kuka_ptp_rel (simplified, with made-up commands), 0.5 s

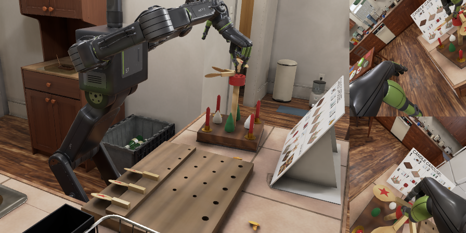R joints 115 7 -91 83 77 -83 74, 527 65 277, 4 1 -100, 100 5 4, 2, tips 15 34 124, 16 55 125, 6 45 63, -10 43 56, -22 42 51. L joints 120 83 -71 125 96 -101 42, 340 341 320, 0 0 -100, -100 0 0, 96, tips 15 12 123, 21 -106 124, 4 -106 125, -13 -107 122, -28 -104 102. Torso joints 459. Base. Camera 813 -1186 563, -37 85 -37, 91 41 3

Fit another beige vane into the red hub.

R: PTP_REL {A1 -0.92, A2 0.40, A3 -0.51, A4 0.88, A5 -0.93, A6 0.58, A7 0.67}
R: GRIP(0.0)
